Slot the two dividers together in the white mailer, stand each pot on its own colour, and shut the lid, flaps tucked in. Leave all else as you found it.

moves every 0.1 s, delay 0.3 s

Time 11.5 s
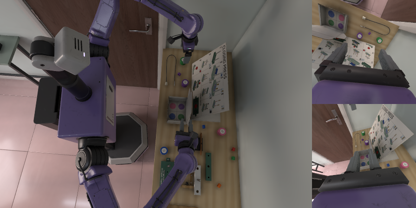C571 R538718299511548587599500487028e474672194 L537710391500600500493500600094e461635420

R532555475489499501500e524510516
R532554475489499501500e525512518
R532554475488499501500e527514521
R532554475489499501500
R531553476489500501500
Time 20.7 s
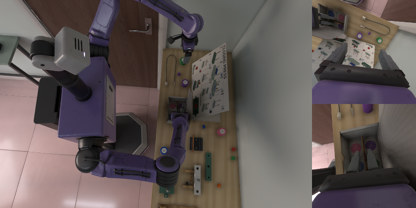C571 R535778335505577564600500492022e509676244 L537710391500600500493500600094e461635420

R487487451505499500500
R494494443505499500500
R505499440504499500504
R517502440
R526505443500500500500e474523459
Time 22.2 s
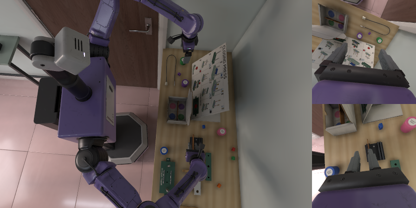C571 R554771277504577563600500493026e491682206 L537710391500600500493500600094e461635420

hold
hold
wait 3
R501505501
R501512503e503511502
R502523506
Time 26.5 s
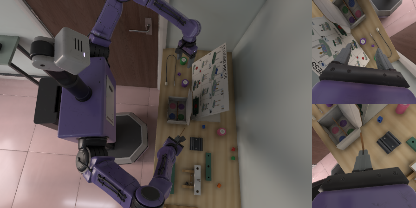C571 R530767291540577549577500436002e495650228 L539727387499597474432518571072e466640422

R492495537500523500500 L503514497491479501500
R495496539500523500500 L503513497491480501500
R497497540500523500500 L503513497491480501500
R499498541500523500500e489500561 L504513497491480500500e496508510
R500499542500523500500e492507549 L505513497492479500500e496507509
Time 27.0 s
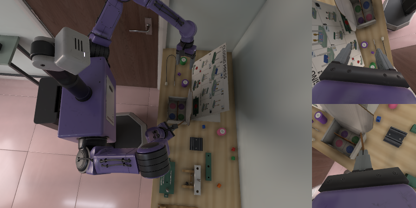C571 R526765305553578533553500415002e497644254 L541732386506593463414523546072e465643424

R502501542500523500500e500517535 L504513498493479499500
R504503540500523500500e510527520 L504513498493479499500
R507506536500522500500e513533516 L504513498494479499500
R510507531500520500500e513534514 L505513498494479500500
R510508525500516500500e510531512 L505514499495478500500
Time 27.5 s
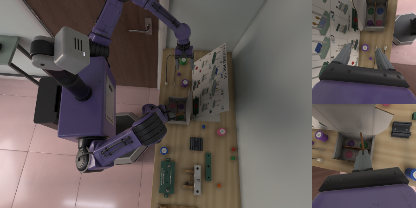C571 R526765325562577510516500401002e496649280 L542739385520587455404527510072e463646428

R508506517500511500500e508523506 L504514499495478500500
R505504509500506500500e505515503 L504514500496478500500
L504513499496478500500
R501500501501501500500 L504513499497478500500
L503514500497478500500
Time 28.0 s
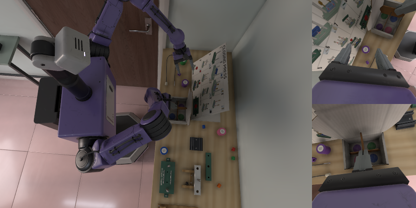C571 R529768335563578496494499400002e500660284 L544745385534584457406527479072e464646428

L503515501497478501500
L503515501497478501500
L503515501497478502500
L503514501497478502500
R500500499 L503515500497479503500
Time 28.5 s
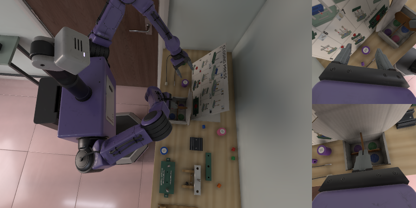C571 R530768336563578495492500400002e500662284 L546752385547582467420524444072e469644423

L502515500497479503500
L502515500497479503500
L502514501497478502500
L502515501496478502500
L502515501496478503500
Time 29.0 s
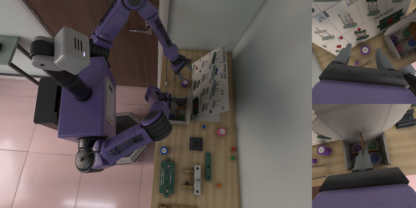C571 R530768336563578495492500400002e500661284 L548759385553583480442518420072e476643414

L502515501495478503500
L502515501495479502500e515506480
L501515500495479502500e513508485
L502514500495479502500e512509487
L502513500495480501500e510509491
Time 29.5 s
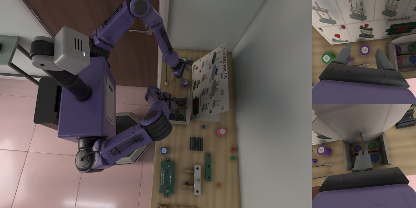C571 R530768336563578495492500400002e500661284 L549765386554584493472510404072e482645407

L501512500495482500500
L501510500496486500500
L501507500497490500500
L501503500498494500500
hold
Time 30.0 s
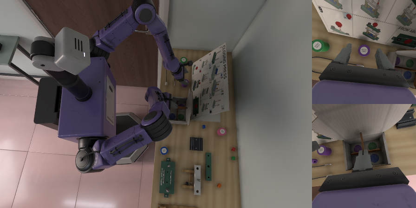C571 R530768336563578495492500400002e500662284 L549771386554584501499502400072e486649403

hold
hold
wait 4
R501504499 L501505499
R501509499499500500500e504510499 L502511498500500500495
R501514499e508518496 L504521498
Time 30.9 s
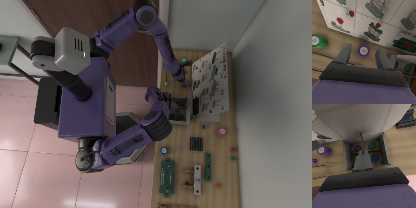C571 R530768336563578495492500400002e500662284 L549772386553585503506500400072e488650403

R501516500e510523494 L506527498500500500496
R501517500e510525493 L505526498
R500518500e508523494 L503520499
R499518499e506521496 L500510500
R499517499 L499504500
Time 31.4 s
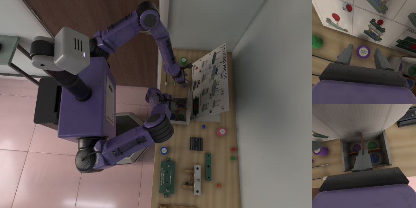C571 R530774336563578494492499400002e503669282 L551781385553585503506500400064e492658403

R499517499
R500517500e502516500
R500515500e503517497
R500513500e503516496
R500508500e502511497
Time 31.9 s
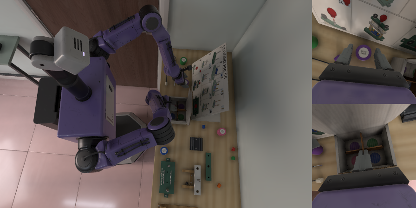C571 R530781336563578495492499400002e505677282 L551783385553585503506500400064e493661404

R500504500
hold
hold
hold
R500501500500499500520 L501500500500500500480
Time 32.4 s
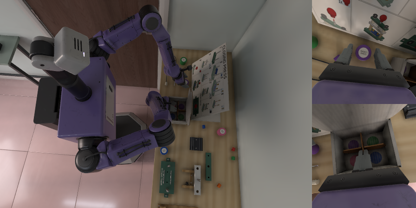C571 R530784336563578495492500400002e506681281 L551783385553585503506500400064e493661404

hold
hold
R500500500
R500497500
R500491500
R500482500
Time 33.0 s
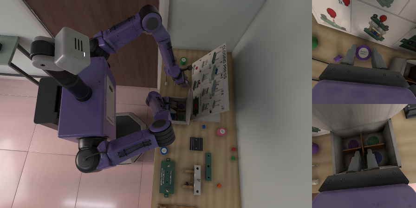C571 R530785336563578495493499400022e506681281 L551783385553585503506500400046e493661403

R500472500
R499467495500502499500 L499497500
R497468488500506499500 L499492500
R495475475500511497500 L498484498
R492482462500515495500 L494476493500501500500
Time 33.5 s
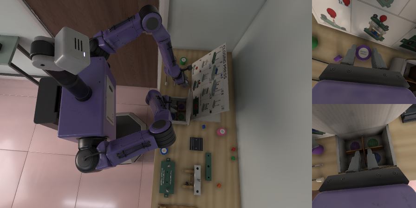C571 R530776335563578495492500400022e506675279 L551783385553585503506500400046e492661403

R489490450499519494517 L487471483500502500500
R486495443499521494500e500489491 L479470470501503500500e490469482
R485500439499522496517e501492488 L476471458501504500500e491469473
R484503438500523499500 L476473450500505500500e492471466
R483505440501523502517 L482478444500506500500e494477462
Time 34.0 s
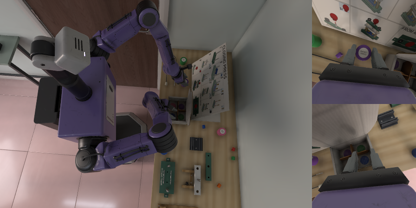C571 R527768319565573480470501405039e506667273 L548773380553584502504500400046e489651401

R483506443503522506500 L489485440500506501500e498486458
R483506446505521508500 L498495442500505501500e503496457
R484506447506520510500 L505503449500505500500e507505461
R484505450506519509500 L509508461
R485505454506517508500 L509508474500503500500
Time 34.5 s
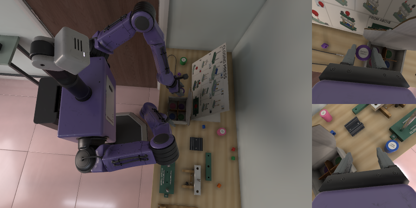C571 R519770293552577463440501420073e508666259 L541765356553585498496500400046e487642384

R487504463504514505500 L507505486
R490502474502510503500
R494501484501506501500 L501500499
hold
R499500498500501500500
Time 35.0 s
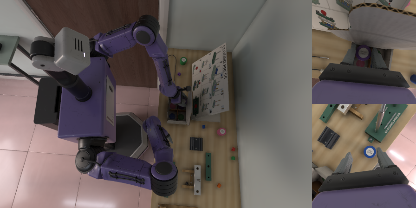C571 R513772274534584459423500437073e506667238 L544767344553585497492501400046e490646374

hold
L500500500
hold
hold
hold
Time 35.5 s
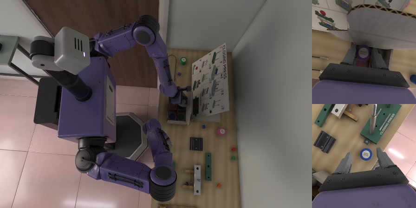C571 R513772272533585458421500439073e505667236 L544767344553585496492500400046e490646374

R501505498 L501505500499500500500
R501511497500500500495 L502512500
R501521495 L503521501
R502527495500501501497 L502526500
R502526496 L501528500
R501520497 L500525500
L499520500e508519499
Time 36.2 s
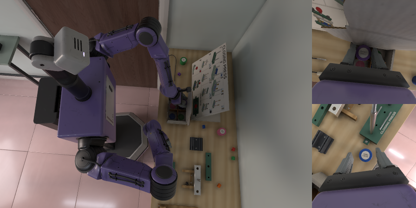C571 R513778270532585458421500439065e507671237 L545774344553585496492500400046e493652376

L499516500e505513498
R500500501 L499509500
R500500500
hold
L500500500
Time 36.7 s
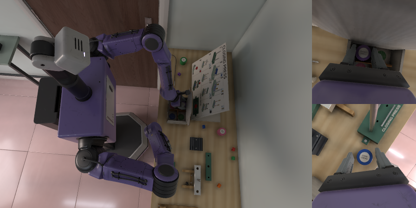C571 R513783270532585458421499439065e507675237 L545782344553585496492500400046e497659376

hold
R500500500500500500479 L500500500500500500503
hold
hold
hold
R500499500 L500499500
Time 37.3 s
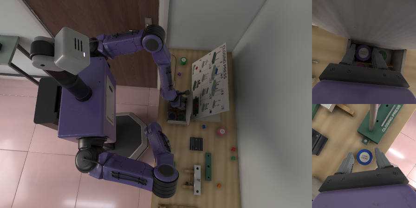C571 R513784270532585458421499439046e507675237 L545783344553585496492500400049e497660376

R500495500 L500495500
R500489501500499500500 L500488500
R501481506500497500500 L500478500
R503476513500494500500 L499471502500500499500
R507475524500489500500 L496470509500499498500
R511478535500484500500 L493473521500497496500
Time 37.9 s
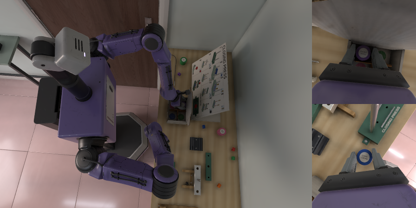C571 R514780270532585458421499438046e507672237 L545779344553585496492500400049e496657376

R515481545500480500500 L492481537500495492500e491486531
R516482551500479499500 L492487551499493489508e493494540
R516483553500479499500 L495494561499492487500
R515484553500478500500 L499498564500491488508
R516486551500478500500e499492525 L504502565501491490500e494509541
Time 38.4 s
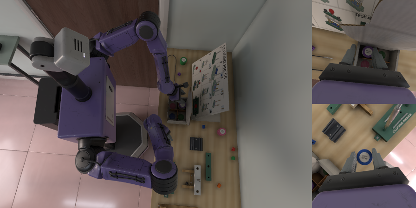C571 R518771286541585467438500421046e507666244 L542768355560580498497500400056e491648386

R516488551500478500500e499493524 L508503565501491494508e492508536
R515492551501479500500e500498524 L511504565500491498500e489505534
R514497551501479500500 L513504565500491503500e487502530
R513503547501481500500 L511505564499490507500e487499525
R511507541500483500500 L510505564498490510500e488497518
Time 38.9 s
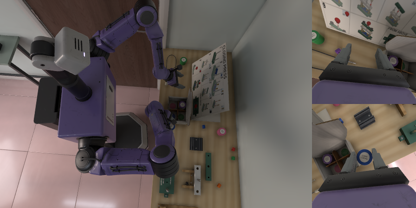C571 R525765309550585482468499405046e507663256 L544769384570571507511500401072e487651405

R509508529500488500500 L506506564498490512500
R505508518500492500500 L504505563498491512500
R503505509501496500500 L503504557498491509500
L503503549498492506500
L503502536499494503500
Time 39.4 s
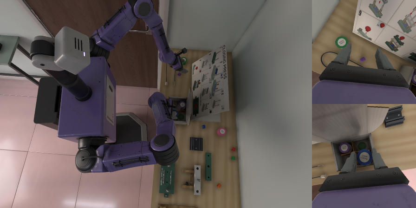C571 R530767326552585494490499400046e507667264 L548771413557581515525500403072e482650413

L502501524500496502500
L501501512
L501500504
hold
hold
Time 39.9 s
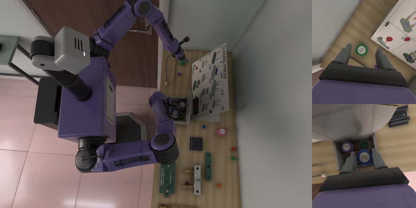C571 R530768327552585496492500400046e508667265 L549772428551584517533499406072e481652415

hold
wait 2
R498505499 L501505500
R497511499 L502510501500500499495
R497520499500499499500 L503520501
R499525500 L504526502500500499497
